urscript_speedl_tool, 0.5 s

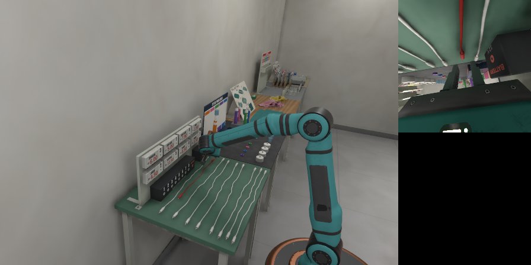R 118 753 1408, 22 68 70, -95 0 30, 27. Base. Camera 795, 2 39 92, 100 -5 0

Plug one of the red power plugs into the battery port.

speedl(in_tool([0.030, -0.001, 0.027, 0.00, 0.01, 0.00]), a=5)
rq_move(192)
set_base([0.000, 0.000, 0.000])
